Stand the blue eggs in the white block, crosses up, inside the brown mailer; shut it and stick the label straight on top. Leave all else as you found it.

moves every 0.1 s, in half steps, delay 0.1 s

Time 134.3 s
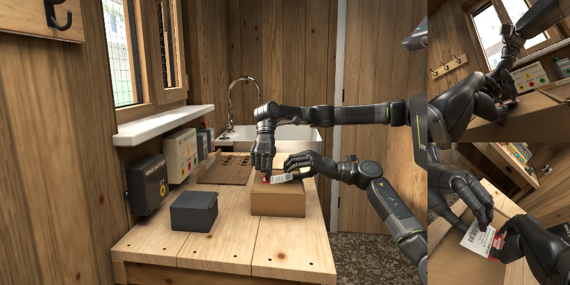C513 R542580478499600500470500405016t515525624i515569625m506543574r490540566l479539560e609544545 L560576475420548536553585504028t517477624i521433626m504433626r487433622l472431610e626614390

Rt499498500i499504501m500500499r500500499l500500499 L523498494
Rt499493501m500500502r500500502l500500502 L528498493
Rt499491502l500500502 L530498493
Rt499491502i499507502 L521498494
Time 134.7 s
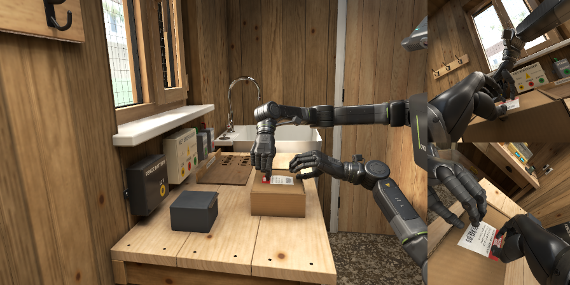C513 R542580478500600500470500405009t515530623i516564624m506543572r490540564l479539558e609544545 L565576474420548536553585504026t515474624i521433626m504433626r487433622l472431610e629615390

Rt499491502i499507502m500501501
Rt500491501i500507501
hold
Rt500492501i499507501
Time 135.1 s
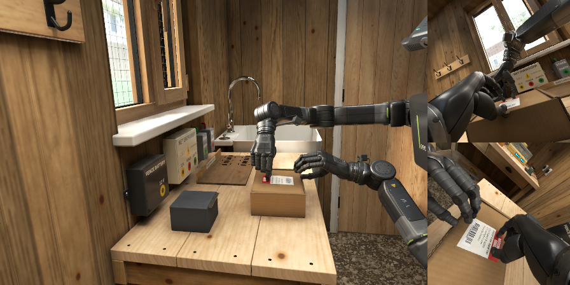C513 R542580478499600500470500404015t515526624i515567625m507544574r490540566l479539559e609544545 L567576473420548536553585504026t515474624i521433626m504433626r487433622l472431610e631615389

hold
hold
L502500502
hold
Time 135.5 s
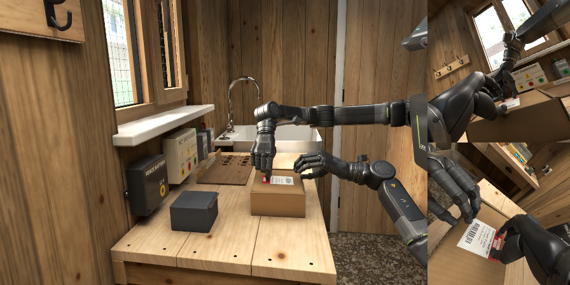C513 R542580478499600500470499404019t515523625i515570625m507544574r490540566l479539559e609544545 L567576473420548536553585504026t515474624i521433626m504433626r487433622l472431610e630615389

hold
Rt500496501
Rt500497500
R502506502 L498492489
R500494502t500498500i499503501 L489472459e482486466
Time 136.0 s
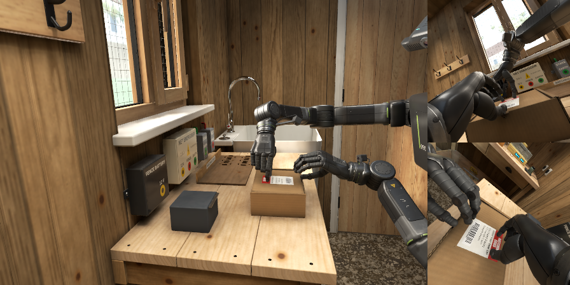C513 R542580478499600500470500404020t515522625i515570626m507544574r490540566l479539559e609544545 L567576473420548536553585504026t515474624i521433626m504433626r487433622l472431610e631615389

R502484502502510498500t500499500 L476456429498502500500e466474439
R510484500507536495500t500503500i499500500e509470520 L460456419492506497500e454458418
R520490502512558492500t500504500i500497499 L447462423489510496500e446442407
R524494504509566494500i501496499 L435468433485514495500e443424398
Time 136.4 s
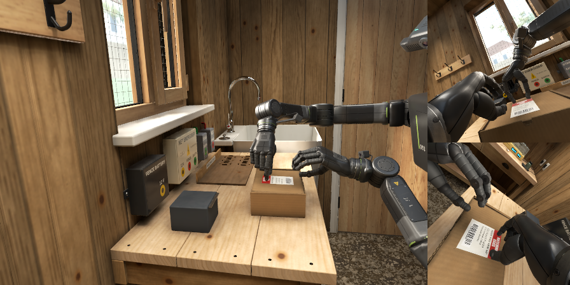C513 R542579479502600502460503408023t515521625i514573626m507544574r490540566l479539559e610541547 L562570461421550537554584501026t515474624i521433626m504433626r487433622l472431610e624610378

R525498507507568495500 L426476438481516494500e450410393
R523498506504570499500 L422476439481518494500e462398396
R525498507504572503500 L422476437483518495500e475394402
R525498507501570504500 L426478440485518495500e487394414
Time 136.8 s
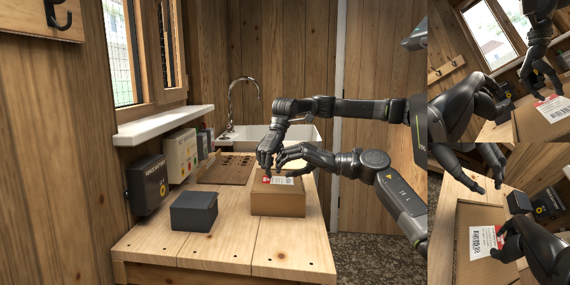C513 R547578480507600506421509439018t515524625i515570626m507544574r490540566l479539559e613533552 L547564447428558538556581484026t515474624i521433626m504433626r487433622l472431610e614591355

R525498507497570508500 L429478444484518497500e495402430
R525498507496570513500 L443482455488516500500
R523504508496560513500 L463488469492512499500
R515514505497534508500 L482492485
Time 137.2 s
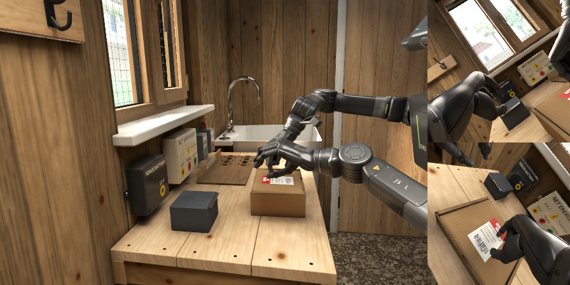C513 R552578481503600502401503486018t515524625i515570626m507544574r490540566l479539559e614528553 L532560435434563541555577468026t515474624i521433626m504433626r487433622l472431610e612571340

R506522501498512502500 L496496497
R502516500
R504504501
R504492501
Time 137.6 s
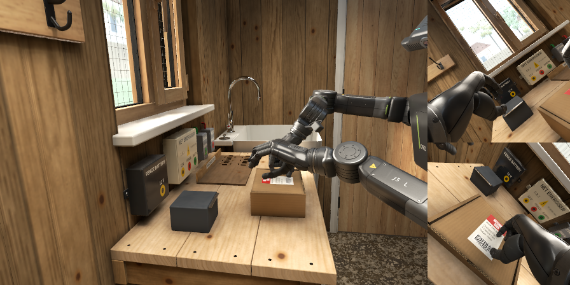C513 R553580481499600500400499501017t515524625i515568625m507544574r490540566l479539559e614529553 L529560433436565541554576465026t515474624i521433626m504433626r487433622l472431610e612568339

R497482495
R479484480
R471498468
R480514476
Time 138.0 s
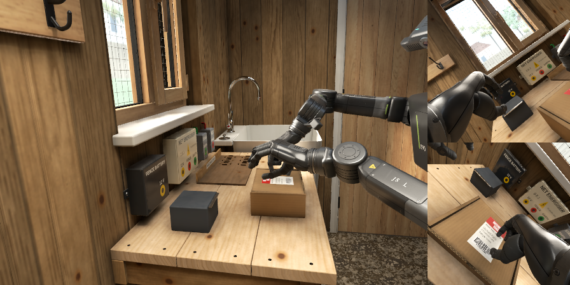C513 R552578480500600500400500501018t515524625i515569625m507544574r490540566l479539559e613528551 L529560433436565541554576465026t515474624i521433626m504433626r487433622l472431610e612568339

R495520493
R504512503
R505506505
R503492505
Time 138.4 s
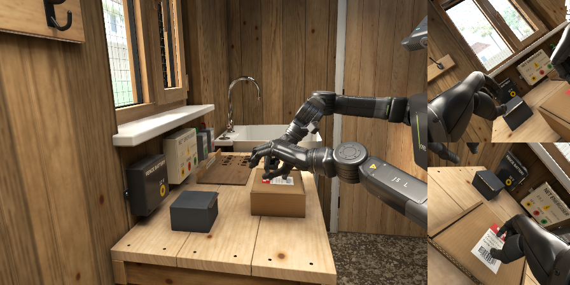C513 R549580476499600500400499501018t515524625i515569625m507544574r490540566l479539559e610529547 L530560433436564541554576465026t515474624i521433626m504433626r487433622l472431610e612568339

R505482497
R513484472
R518498457
R514514470
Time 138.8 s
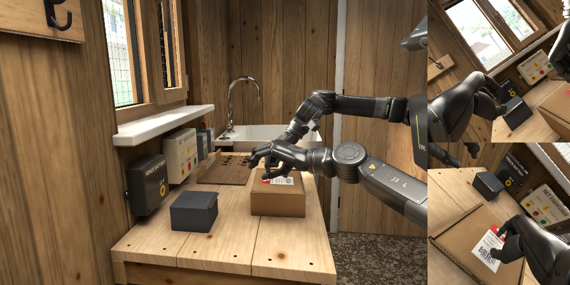C513 R550578474500600500400500501018t515524625i515569625m507544574r490540566l479539559e610528546 L529560433436565541555576465026t515474624i521433626m504433626r487433622l472431610e612568339

R505522493
R502514502
R504504503
R504492503e500488498
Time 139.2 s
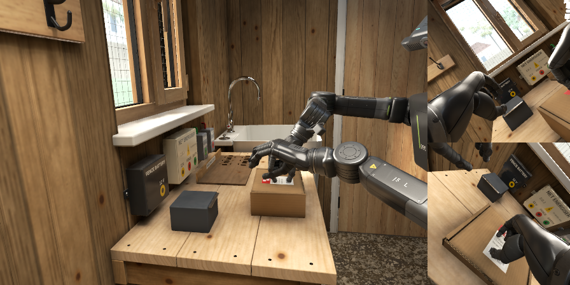C513 R551580470499600500400499501017t515524625i515568625m507544574r490540566l479539559e608530543 L530560433436564541554576465026t515474624i521433626m504433626r487433622l472431610e612568339

R505470507
R509438518500496500500
R519422538500492500500
R538436572500482502500
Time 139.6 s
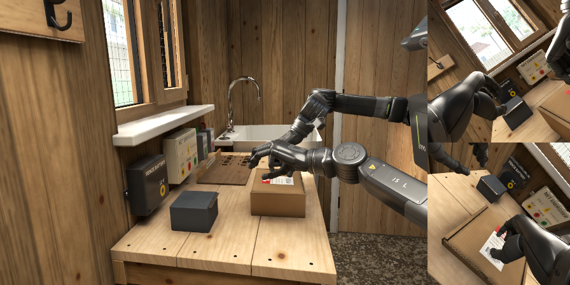C513 R552574472500600500400500500018t515524625i515569625m507544574r490540566l479539559e610526545 L529560432436565541555576465026t515474624i521433626m504433626r487433622l472431610e612568339

R553456599497474504500e574492607
R559466612497470506500e593504617
R559466612499470506500e602510608
R559470612499470506500e611514595
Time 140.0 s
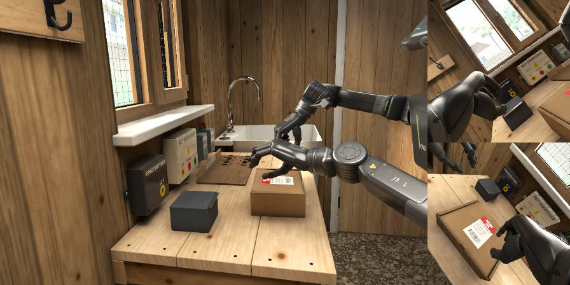C513 R561564490497600499401497484018t515524625i515569625m507544574r490540566l479539559e624523565 L529560433436564541554576465026t515474624i521433626m504433626r487433622l472431610e612568339

R554470603499474506500
R544474583499480506500
R530484556499484504500
R515492527
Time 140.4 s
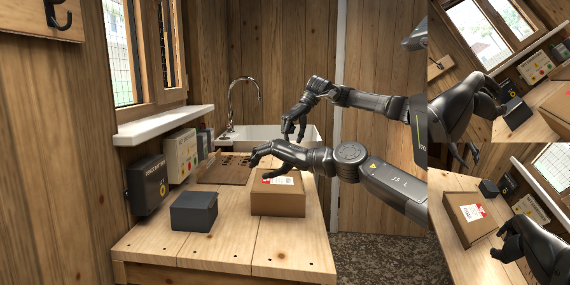C513 R571558511492600497407491466018t515524625i515569625m507544574r490540566l479539559e646527582 L530560433436564541554576465026t515474624i521433626m504433626r487433622l472431610e613568339

hold
hold
hold
hold
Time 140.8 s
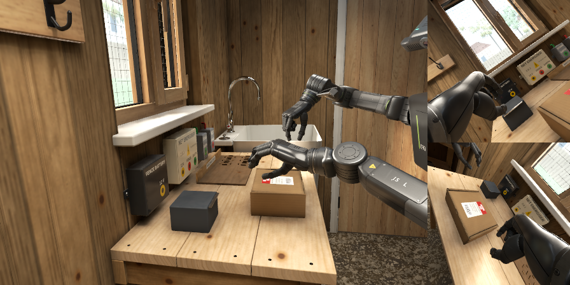C513 R573557515492600496408491462018t515524625i515569625m507544574r490540566l479539559e650528584 L529560433436565541555576465026t515474624i521433626m504433626r487433622l472431610e612568339

hold
R502500502
L504496501
hold
hold
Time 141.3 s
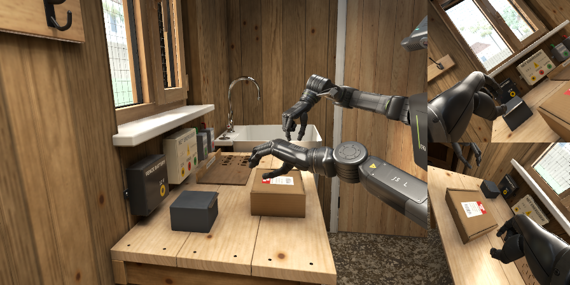C513 R573557515492600497408491462018t515524625i515569625m507544574r490540566l479539559e650528584 L530560433436565541554576465026t515474624i521433626m504433626r487433622l472431610e612568339

hold
hold
hold
hold
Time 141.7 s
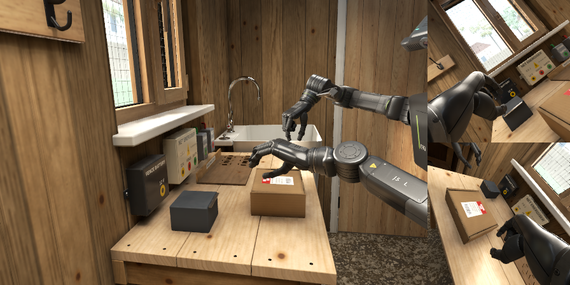C513 R573557515492600497408491462018t515524625i515569625m507544574r490540566l479539559e650528584 L530560433436565541554576465026t515474624i521433626m504433626r487433622l472431610e612568339

hold
hold
hold
hold
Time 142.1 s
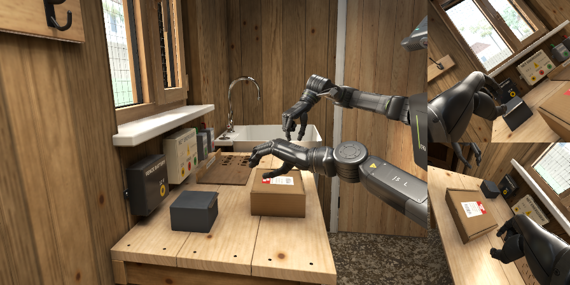C513 R573557515492600497408491462018t515524625i515569625m507544574r490540566l479539559e650528584 L530560433436565541554576465026t515474624i521433626m504433626r487433622l472431610e612568339

done
